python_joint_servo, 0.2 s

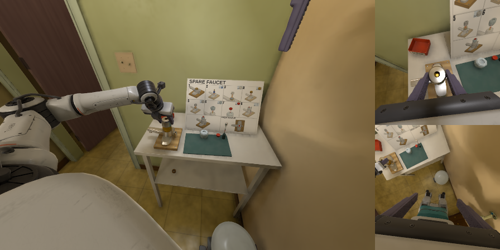R joints 151 -3 -111 48 151 -115 54, 372 2 506, 0 0 -100, 0 -100 0, 128. L joints 60 82 -59 113 -121 75 60, 499 481 129, 47 25 -84, 47 -88 0, 53. Torso joints 394. Base. Head 38 37. Camera 138 54 515, 63 49 -60, 62 -79 0
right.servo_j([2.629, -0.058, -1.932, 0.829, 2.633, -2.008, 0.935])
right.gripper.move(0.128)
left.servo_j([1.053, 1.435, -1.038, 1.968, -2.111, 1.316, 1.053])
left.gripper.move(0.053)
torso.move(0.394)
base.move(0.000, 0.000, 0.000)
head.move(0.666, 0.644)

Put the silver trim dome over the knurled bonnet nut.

left.servo_j([1.024, 1.435, -1.055, 1.966, -2.138, 1.278, 1.071])
left.gripper.move(0.042)
head.move(0.664, 0.642)
